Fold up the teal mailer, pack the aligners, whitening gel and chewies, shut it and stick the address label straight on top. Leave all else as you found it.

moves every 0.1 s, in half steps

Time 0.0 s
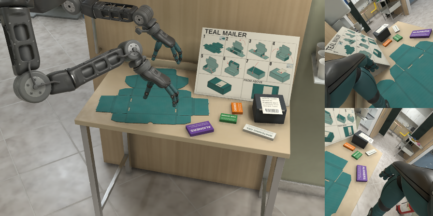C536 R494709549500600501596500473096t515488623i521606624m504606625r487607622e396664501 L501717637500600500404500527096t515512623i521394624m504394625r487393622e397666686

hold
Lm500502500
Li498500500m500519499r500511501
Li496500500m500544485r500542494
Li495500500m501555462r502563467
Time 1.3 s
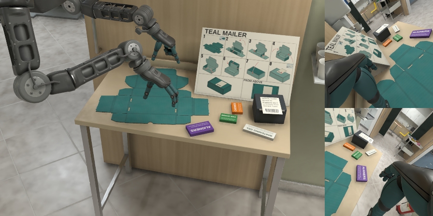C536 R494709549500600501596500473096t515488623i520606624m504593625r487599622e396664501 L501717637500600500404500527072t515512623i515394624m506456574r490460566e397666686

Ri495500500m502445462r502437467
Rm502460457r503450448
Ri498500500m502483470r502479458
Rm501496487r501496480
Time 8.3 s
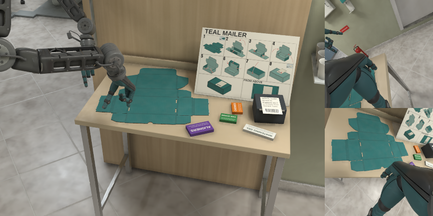C536 R452714544470592476564538566072t515488623i515606624m506544574r490540566e375636502 L412731624500600503493497600072t515512623i515394624m506456574r490460566e366619687

R430540496513450506500e462494502
R435536497517450503500e464494502
R437534497516452499500e464494502
R439532498518456497500e466492502
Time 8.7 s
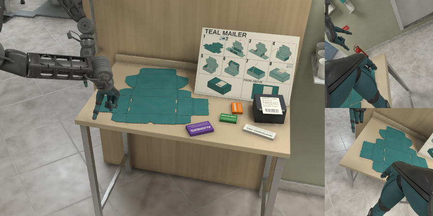C536 R439721544477595477537530588072t515488623i515606624m506544574r490540566e367634503 L412731624500600503493497600072t515512623i515394624m506456574r490460566e366619687

R441530498517460495500e468492501
R445526497517464493500e470492501
R451522498517466491500e472492503
R455520500517470491500e474492502
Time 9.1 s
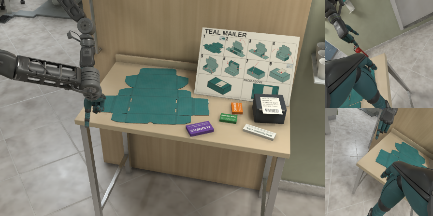C536 R428727543487598485514517598072t515488623i515606624m506544574r490540566e361632503 L412731624500600503493497600072t515512623i515394624m506456574r490460566e366619687

R461518499515474491500e478492502
R465516498512478490500e480492501
R469512497510480490500e482492501
R473510498509484492500e484494501
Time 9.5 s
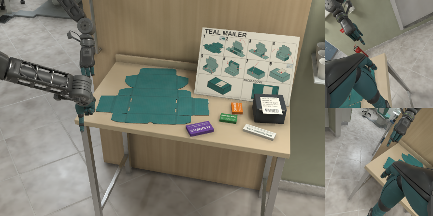C536 R421730543496600492499507600072t515488623i515606624m506544574r490540566e356631503 L412731624500600503493497600072t515512623i515394624m506456574r490460566e366619687

R480508499507488493500e488496500
R484506499507490495500e490496502
R489504498505492495500
R496502499
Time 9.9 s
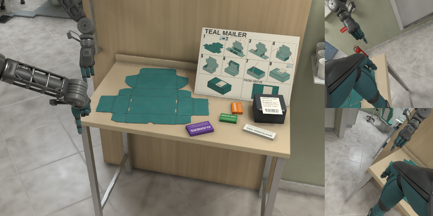C536 R419731543500600497493503600072t515488623i515606624m506544574r490540566e354630503 L412731624500600503493497600072t515512623i515394624m506456574r490460566e366619687

hold
hold
hold
B501500502
B502500507
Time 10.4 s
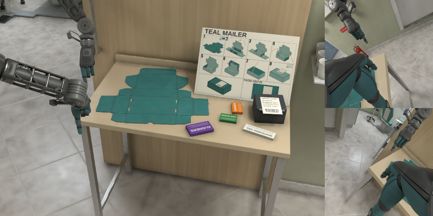C536 R419731543500600497492503600072t515488623i515606624m506544574r490540566e354630503 L412731624500600503492497600072t515512623i515394624m506456574r490460566e366619687

B505500515
B507500523
B510500531
B512500538
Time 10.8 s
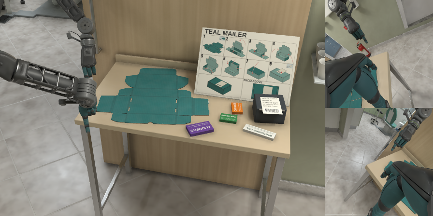C536 R426731545501600497485503599072t515488623i515606624m506544574r490540566e363630500 L414731624499600503485497599072t515512623i515394624m506456574r490460566e363619684

B515499545
B518498551
B520497557
B522496563
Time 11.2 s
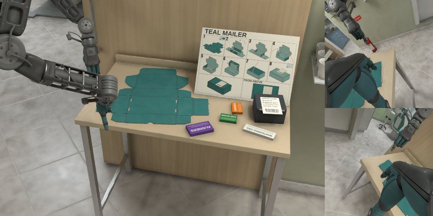C536 R442731548501600497470503595072t515488623i515606624m506544574r490540566e384630495 L417731625499600503470497595072t515512623i515394624m506456574r490460566e358619677

B525495568
B527494573
B528491577
B529488580
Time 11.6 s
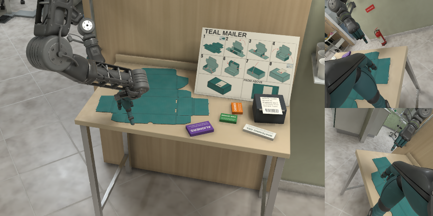C536 R463731555502600497450503587072t515488623i515606624m506544574r490540566e417630491 L422731624498600503450497587072t515512623i515394624m506456574r490460566e353619663

B530487583
B531485585
B530482586
B529480587
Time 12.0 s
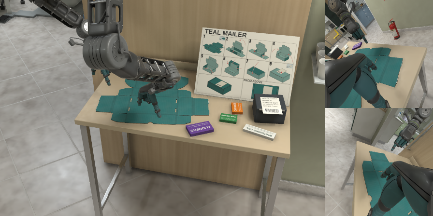C536 R485731564503600498430504571072t515488623i515606624m506544574r490540566e456630492 L429731622498600502430497572072t515512623i515394624m506456574r490460566e352619643

B528478587
B526477586
B524476584
B521475582
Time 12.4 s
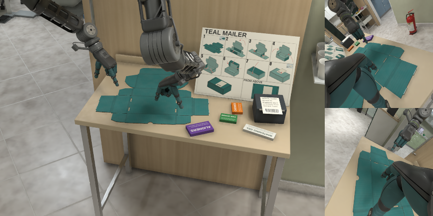C536 R504731576503600498415503552072t515488623i515606624m506544574r490540566e495630499 L435731617497600502415497552072t515512623i515394624m506456574r490460566e356619619

B518475579
B516476576
R498500501 B514477572
B512478567
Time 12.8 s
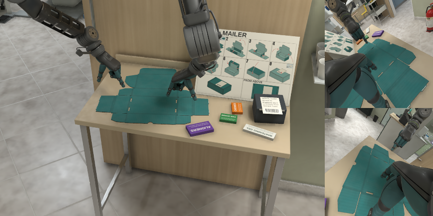C536 R517731586503600499405503532072t515488623i515606624m506544574r490540566e525630510 L440731612497600501405497532072t515512623i515394624m506456574r490460566e363619596

B509480562
B507482556
B506484550
B504486543
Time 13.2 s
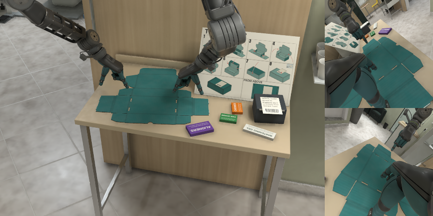C536 R523731594503600500401503516072t515488623i515606624m506544574r490540566e545630521 L444731608497600500401497517072t515512623i515394624m506456574r490460566e370619579

B503489536
B502491529
B501493521
B501496514
